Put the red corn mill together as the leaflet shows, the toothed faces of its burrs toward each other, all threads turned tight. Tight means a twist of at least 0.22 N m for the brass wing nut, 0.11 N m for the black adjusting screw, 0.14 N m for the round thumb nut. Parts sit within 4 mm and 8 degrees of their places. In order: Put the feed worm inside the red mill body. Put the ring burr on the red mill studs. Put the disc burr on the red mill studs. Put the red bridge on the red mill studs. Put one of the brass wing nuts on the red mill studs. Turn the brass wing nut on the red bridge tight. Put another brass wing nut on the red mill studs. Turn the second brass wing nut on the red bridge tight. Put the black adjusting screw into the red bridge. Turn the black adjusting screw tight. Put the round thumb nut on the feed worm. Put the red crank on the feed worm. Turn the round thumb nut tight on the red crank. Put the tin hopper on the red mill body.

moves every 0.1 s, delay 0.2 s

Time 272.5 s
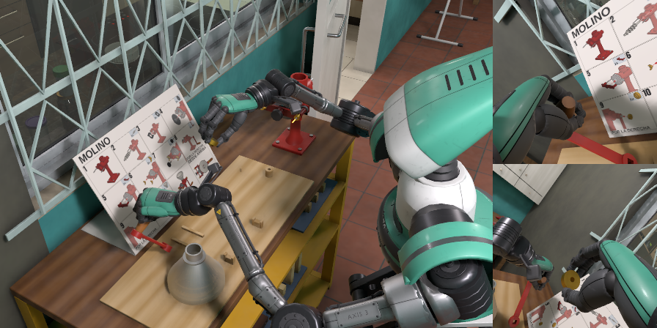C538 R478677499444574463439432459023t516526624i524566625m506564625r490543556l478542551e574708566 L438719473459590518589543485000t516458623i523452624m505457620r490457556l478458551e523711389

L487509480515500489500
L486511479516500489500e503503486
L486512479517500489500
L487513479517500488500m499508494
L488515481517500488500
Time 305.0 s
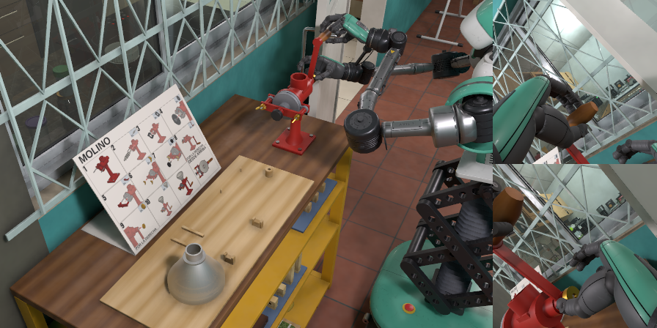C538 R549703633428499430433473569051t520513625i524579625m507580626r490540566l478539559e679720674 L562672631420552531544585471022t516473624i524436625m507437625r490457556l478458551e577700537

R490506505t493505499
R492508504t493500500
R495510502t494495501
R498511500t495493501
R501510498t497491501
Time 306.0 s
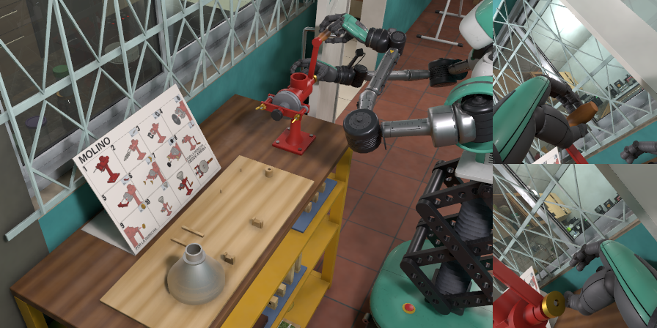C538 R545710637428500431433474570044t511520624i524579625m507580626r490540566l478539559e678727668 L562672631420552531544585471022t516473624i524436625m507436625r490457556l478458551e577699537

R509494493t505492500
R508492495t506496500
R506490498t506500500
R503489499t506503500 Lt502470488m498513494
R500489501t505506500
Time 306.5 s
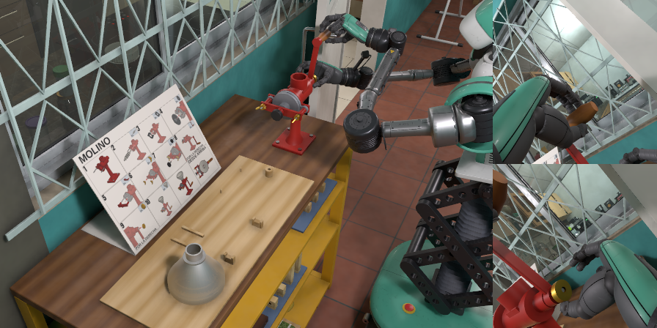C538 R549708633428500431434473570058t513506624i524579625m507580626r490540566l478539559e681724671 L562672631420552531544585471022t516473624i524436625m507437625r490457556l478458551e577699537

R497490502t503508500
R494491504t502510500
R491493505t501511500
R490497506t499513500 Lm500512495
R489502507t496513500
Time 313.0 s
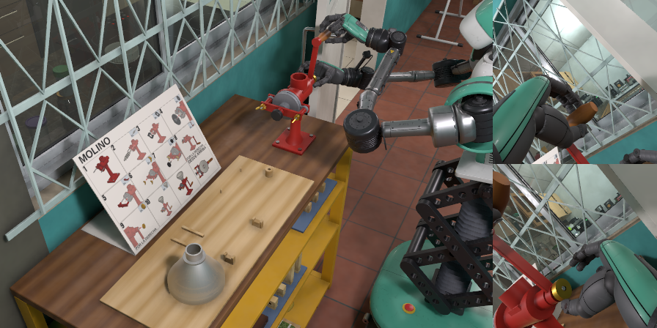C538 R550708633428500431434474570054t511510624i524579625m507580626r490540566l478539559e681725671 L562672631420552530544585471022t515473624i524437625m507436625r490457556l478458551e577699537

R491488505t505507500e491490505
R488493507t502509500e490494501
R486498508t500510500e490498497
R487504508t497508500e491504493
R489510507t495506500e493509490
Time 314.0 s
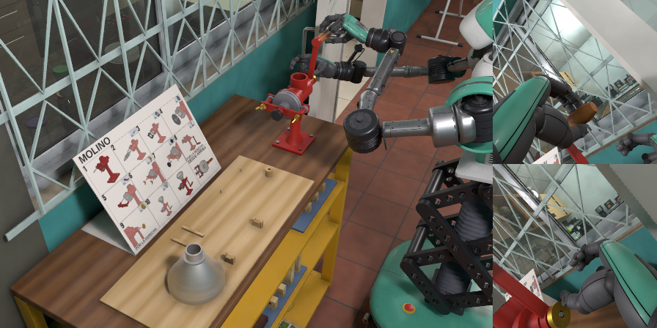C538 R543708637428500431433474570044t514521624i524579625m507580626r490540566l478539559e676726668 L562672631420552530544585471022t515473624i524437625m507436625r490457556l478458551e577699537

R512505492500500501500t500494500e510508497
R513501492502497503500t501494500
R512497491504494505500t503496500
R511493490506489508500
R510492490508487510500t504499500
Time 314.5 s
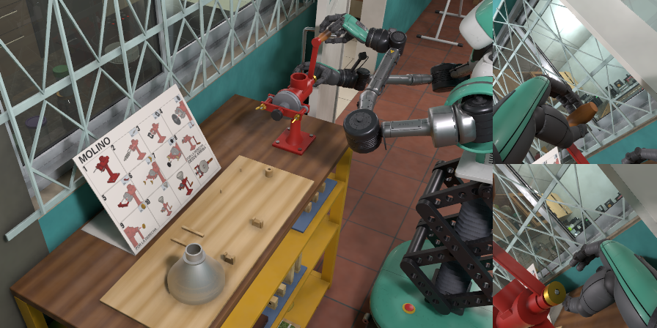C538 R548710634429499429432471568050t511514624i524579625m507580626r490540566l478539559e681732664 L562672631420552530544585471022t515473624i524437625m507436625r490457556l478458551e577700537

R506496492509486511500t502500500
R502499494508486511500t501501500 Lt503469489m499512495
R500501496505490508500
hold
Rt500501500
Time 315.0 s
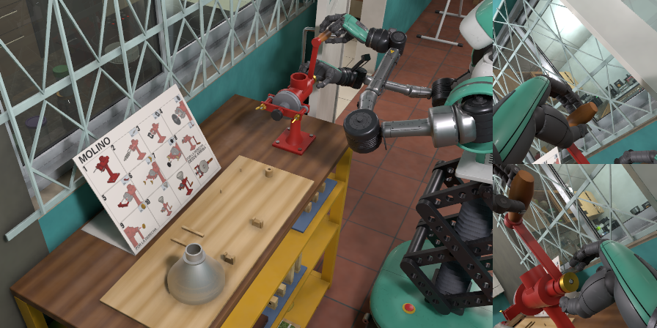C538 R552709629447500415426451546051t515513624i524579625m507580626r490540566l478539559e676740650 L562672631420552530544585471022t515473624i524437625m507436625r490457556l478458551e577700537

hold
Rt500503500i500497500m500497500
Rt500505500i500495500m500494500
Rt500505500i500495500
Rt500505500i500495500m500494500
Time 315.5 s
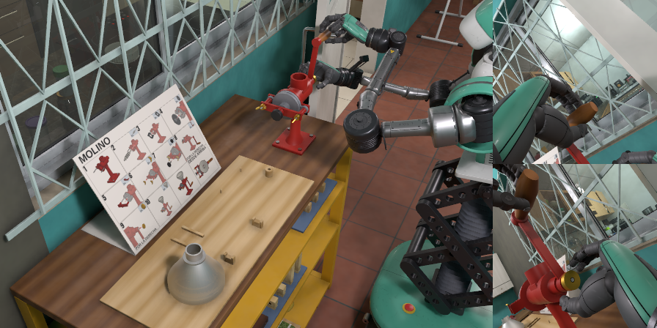C538 R552709629448500414426450545046t515516624i524577626m507577626r490540566l478539559e675740650 L562672631420552530544585471022t515473624i524437625m506436625r490457556l478458551e577700537

Rt500504500i500495500m500494500
Rt500504500i500495500m500494500
Rt500504500i500495500m500494500
Rt500504500i500494500m500494500
Rt500504500i500495500m500494500
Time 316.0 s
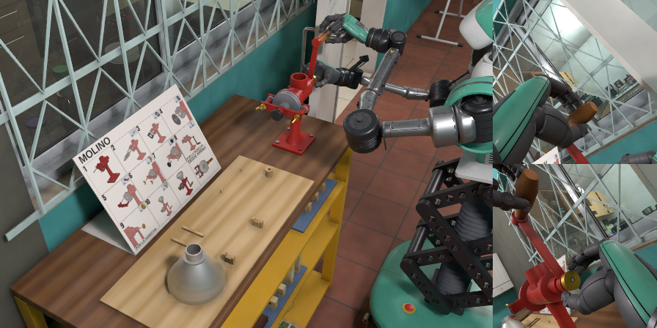C538 R552709629448500414426450545031t515522624i524569626m507568626r490540566l478539559e675740650 L562672631420552530544585471022t515473624i524437625m506436625r490457556l478458551e577700537

Rt500504500i500494500m500499499
Rt500505499i500497499m499497498
Rt501516496i499493497m499492496r500501498l501501498
Rt502525492i498488496m499487495r500500497
Rt503526491i498487495l501501497
R501499500499500498500t503526491i498485495m500487495r500500497
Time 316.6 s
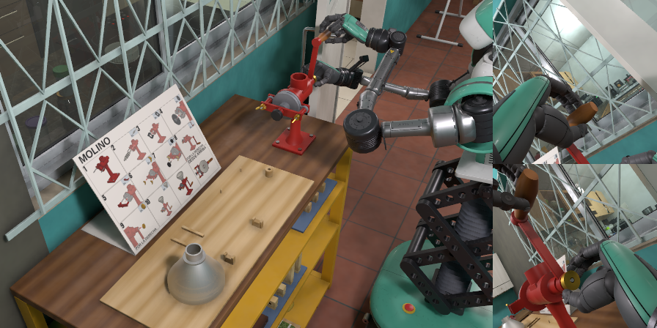C538 R552709629448500414426450545023t514526624i524565625m506563625r490540563l479540557e675740650 L562672631420552530544585471022t516473624i524436625m506436625r490457556l478458551e577700537

R501499500493500488500r500500497l500500498
R500499499487500477500l500500498
R501499498484500472500r500500497l500500498
R501500499485500473500
R501501499486500476500t506525492i497486496r500501497l500501498
R501502500488500478500
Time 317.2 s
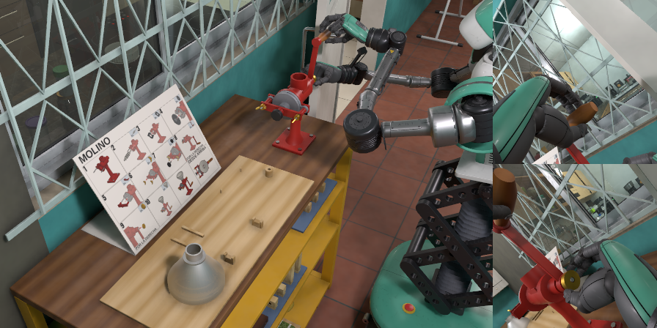C538 R552709629448500414416482551022t513526624i525565625m507563625r490540560l479540554e679723672 L562672631420552530544585471022t515473624i524436625m506436625r490457556l478458551e577700537

R501502501488500478500
R501501503492500483500i497485495r499501498l500501498
hold
R500501501500500498500
R500501501t504526491m499489496r500502499
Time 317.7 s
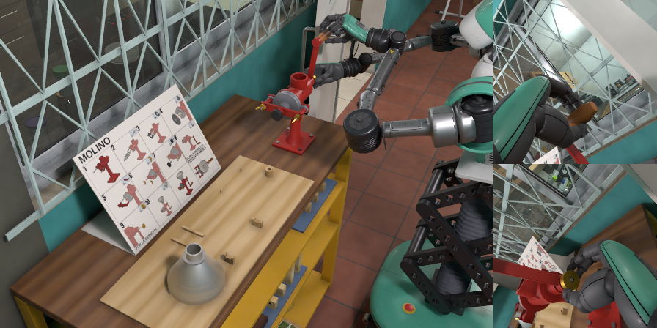C538 R552708629448499415416520551023t515526624i524565625m507562625r490541557l478542552e676694684 L562672631420552530544585471022t516473624i524436625m506436625r490457556l478458551e577699537

hold
R500501500496499492500
R500501500489500480500
R500501502488500479500
R500501502494500487500
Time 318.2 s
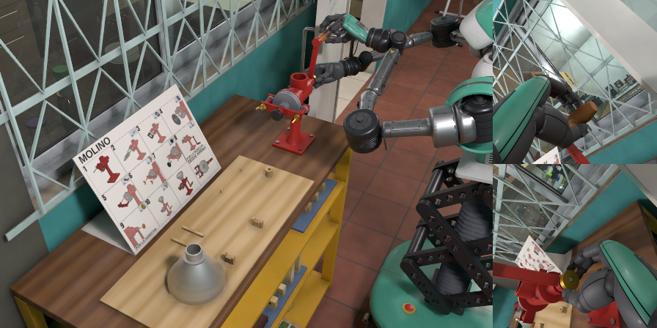C538 R552709629448499414418528549022t516526624i524565625m506561625r490543556l478542551e674685685 L562672631420552530544585471022t516473624i524436625m506436625r490457556l478458551e577700537

R500501502
Rt503527491m500492496
hold
R500501502497500495500
R500501502492500486500
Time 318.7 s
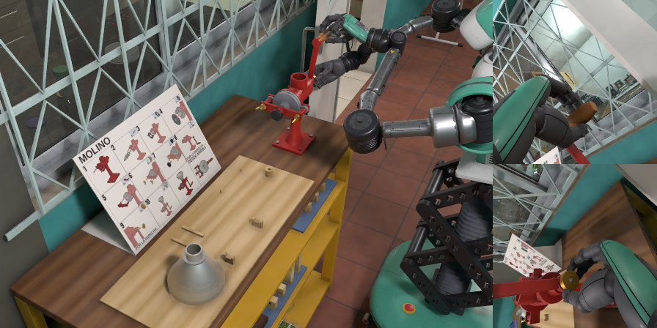C538 R552708629448500415424545546022t516525624i524565625m506561625r490543556l478542551e673678684 L562672631420552530544585471022t516473624i524436625m506436625r490457556l478458551e577700537

R500501503491500484500
R500501503495500490500e496489497
hold
hold
hold
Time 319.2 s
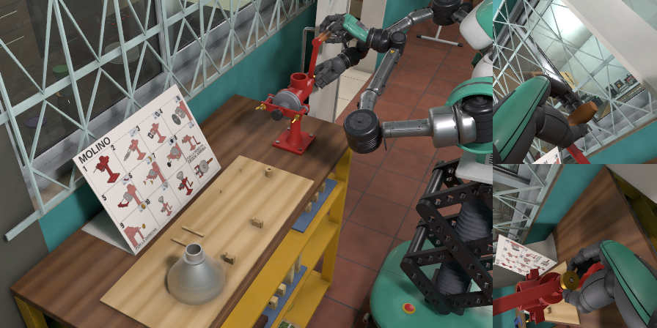C538 R552708628448500415432561541022t515525624i524565625m506561625r490543556l478542551e671671683 L562672631420552531544585471022t516473624i524436625m506436625r490457556l478458551e577699537

hold
hold
Rt503523493i497487496m500493497
Rt501510498i499495499m500497499
Rt500499500i500501500m500501500
Rt500499500m500501500
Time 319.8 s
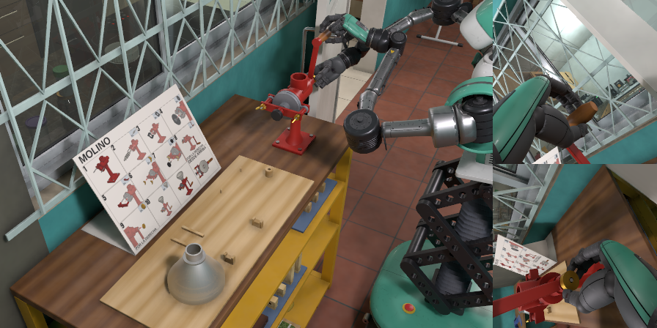C538 R552708629448500415432561541024t515524624i524565626m506562625r490543556l478542551e671671683 L562672631420552531544585471022t516473624i524436625m506436625r490457556l478458551e577699537

Rt500499500i500502500m500502500
Rt501500499i500503500m500503500
Rt501498499i500505500m500505500
Rt501494499i500510500m500512500r500499502l500499501
Rt501492500i500509500m500512500r500498506l501498505
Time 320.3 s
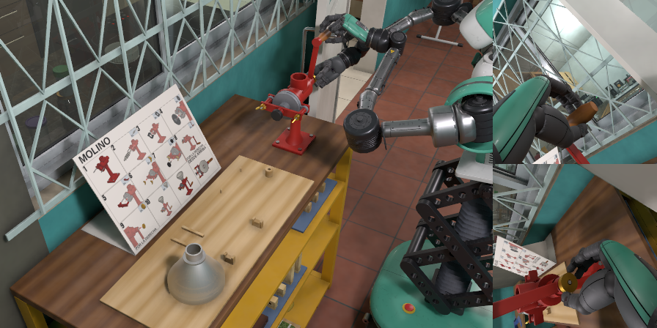C538 R552709629448500415433561541033t515520624i524569625m506566625r490543556l478542551e672671683 L562672631420552530544585471022t516473624i524436625m506436625r490457556l478458551e577699537

R500500499t500495500r500498504l500498504
Rt500500501r500498507l501498506
hold
R500500499501500501500r500499505l501500504
R500500499507500512500r500500502l500500502
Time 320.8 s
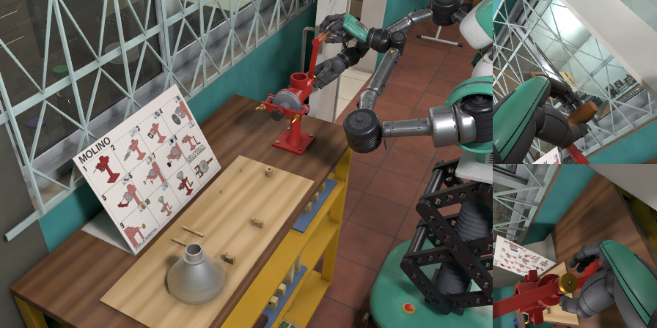C538 R552709629448500415432561541046t515515625i524577625m506577625r490540564l479539558e671671683 L562672631420552530544585471022t516473624i524436625m506436625r490457556l478458551e577699537

R500500498515499526500
R500500499516499528500r500500501
R501499501512500522500
R500498500508501516500e507533499
R500499499507500514500e505530497
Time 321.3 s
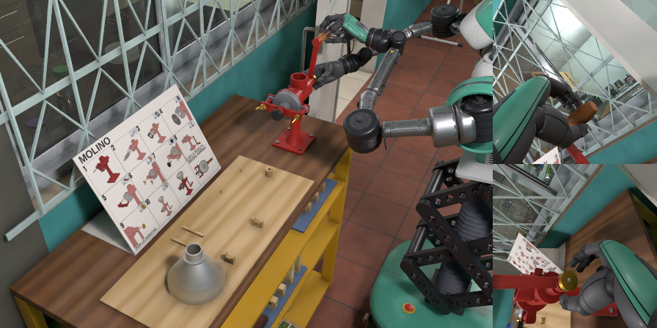C538 R552709629448500414417525550046t515516625i524577625m506577625r490540566l478539559e675688685 L562672631420552530544585471022t516473624i524436625m506436625r490457556l478458551e577699537

R500499498507500513500
R500501499507500513500e506536493
R499500501511501520500
R499501502517501529500
R500498499521499536500
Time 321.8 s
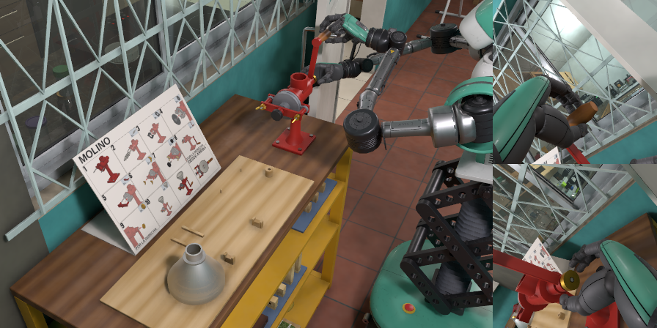C538 R552709629448500415415498552046t515516625i524577625m506577625r490540566l478539559e677702682 L562672631420552530544585471022t516473624i524436625m506436625r490457556l478458551e577700537

R501500498522499538500
R502501498517499530500
hold
R500499500502500504500
hold
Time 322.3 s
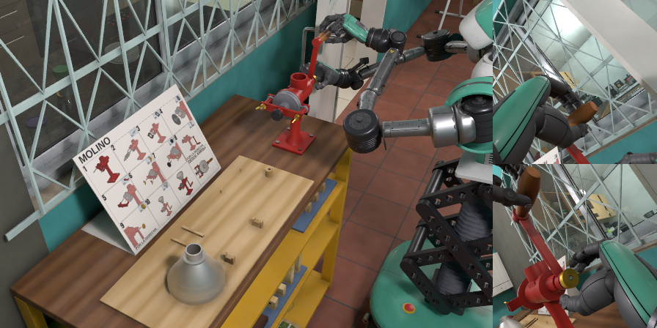C538 R552709629448500414430443542046t515516625i524577625m506577625r490540566l478539559e671704679 L562672631420552530544585471022t516473624i524436625m506436625r490457556l478458551e577700537

Rt500501500i500499500
Rt500506500i500495500m501495500
hold
Rt500506500i500495500
Rt500505500i500495500m500495500
Rt500505500i500495500m500495500
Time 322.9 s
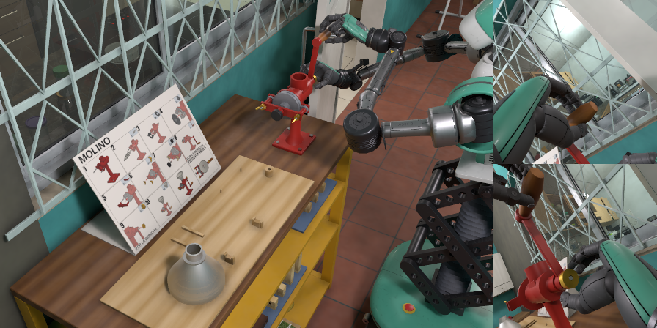C538 R552709629448500414430442542035t515522625i524571625m507572625r490540566l478539559e670705679 L562672631420552530544585471022t516473624i524436625m506436625r490457556l478458551e577700537

Rt500505499i500495500m500495500 Lt501469488i497515495
Rt500506500i500499500m500495500
Rt499501500m500495500
Rm500495500
Rt500503499i499498499m499500500
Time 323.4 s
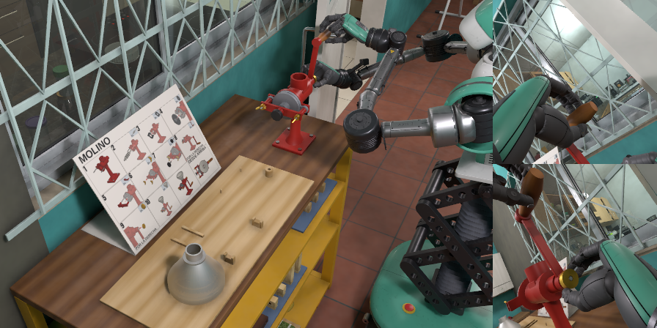C538 R552709629448500414430443543026t515526625i524569626m507565625r490540566l478539559e670704679 L562672631420552530544585471022t515473624i524436625m506436625r490457556l478458551e577700537

Rt501514496i499493498m499496498r500500498l501500499
Rt502522494i498489498m499493497r500500497l501500497
R500500500494500489500t502521494i499489498m500492497
R500499501484501472500i498488497r500500497
R501499500481501467500r500500497l501501497
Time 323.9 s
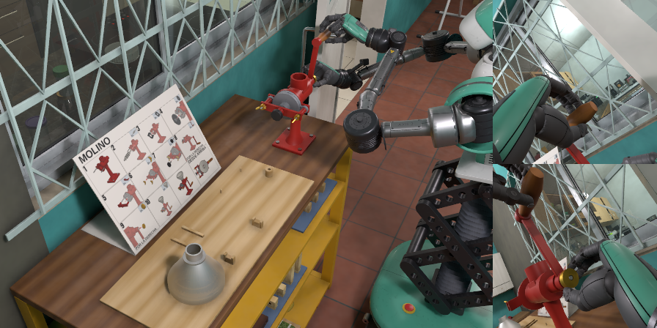C538 R552709629448500414427447544021t515529624i524569626m506562624r490540564l479539557e671704679 L562672631420552530544585471022t515473624i524436625m506436625r490457556l478458551e577700537

R501499500484500473500t504522493i498488497
R500500501488500480500t505524492i498487496m500493497r500500497e506494504
R499499501490500483500r500500497l500500498
R500499500491500483500t506527490i497486495m500492496l500500498e503496502
R500499500492500485500t507527490r500501497l500500498
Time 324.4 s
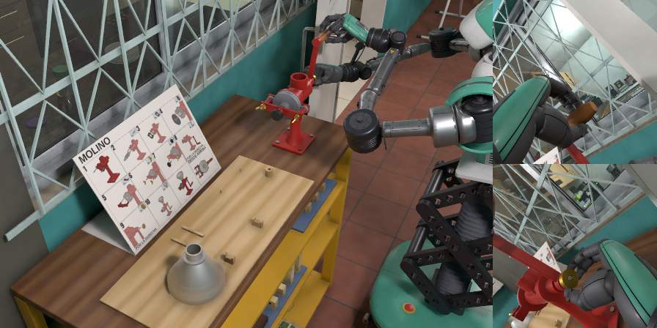C538 R552709629448499415415499552020t512529624i524567625m506561624r490540559l479540553e677702682 L562672631420552531544585471022t515473624i523436625m506436625r490457556l478458551e577699537

R500499501495500491500l500501498
Ri498485496
hold
Rr499502499l500501499
R499499502498500497500
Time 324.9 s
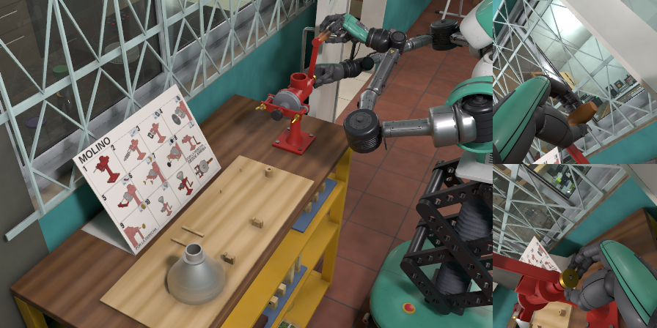C538 R552709628448500414415512551020t513529624i524568625m506562624r491541557l479541551e676696684 L562672631420552531544585471022t515473624i523436625m506436625r490457556l478458551e577699537

R499499501493500487500
R499500502488500479500
R499499503491501483500
R499500503496501492500t508527490m499493497r500501500
hold
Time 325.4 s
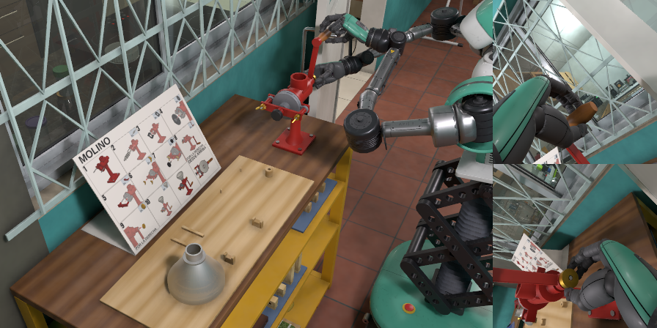C538 R553709628449499414420535548020t513529624i525567625m506561624r490542556l478542551e674683685 L562672631420552531544585471022t515473624i523436625m506436625r490457556l478458551e577699537

hold
R498500503
R498500503499501498500
R498500503494501488500
R498500504488501478500
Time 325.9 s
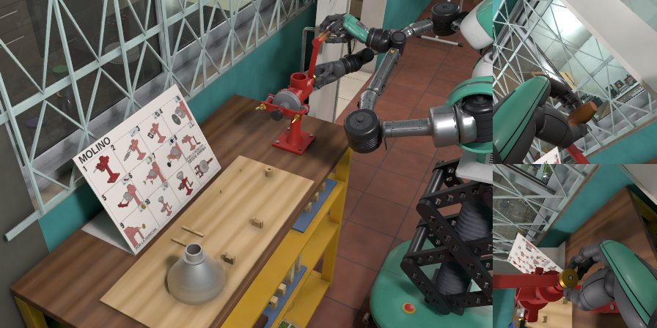C538 R553709628448500414421540547020t514529624i525567625m505560624r490543556l478542551e674681685 L562672631420552531544585471022t515473624i523436625m506436625r490457556l478458551e577699537

R498500504490501481500
R498500504495501491500i497485495m501495498
hold
R497501505
hold
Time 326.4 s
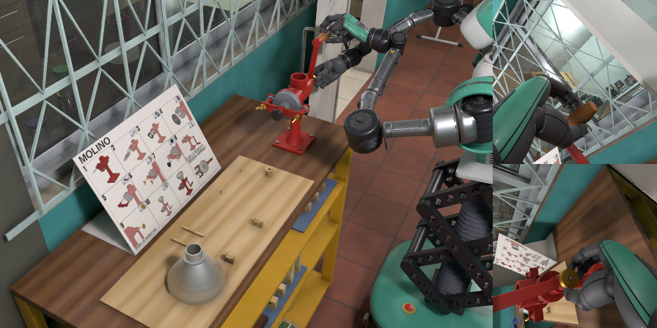C538 R553709628448500414431560541020t514528624i524567625m506560624r490543556l478542550e672672683 L562672631420552531544585471022t515473624i523436625m506436625r490457556l478458551e577699537

hold
Rt507523493i498488497m500496499
Rt503509498i499495499m500498500
Rt500499500i500501500m500501500
Rt500499500
R498500503t500500499i500503500m500503500
Rt501500499i500503500m500503500
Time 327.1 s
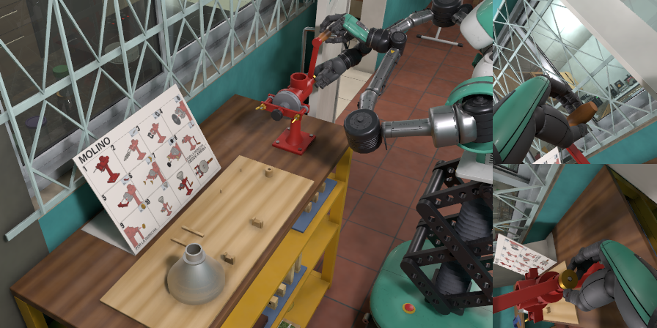C538 R552709628448500414432560541024t513525625i524567625m506561624r490543556l478542550e672672684 L562672631420552531544585471022t515473624i523436625m506436625r490457556l478458551e577699537

Rt502498499i500506500m500506500r500500501l500500501
Rt502492500i500510500m500512501r500498503l501498503
Rt503492500m500512501r500497504l500499504
Ri500504500m500509501r500497504l501497504
Rt501499500r500499506l500499505
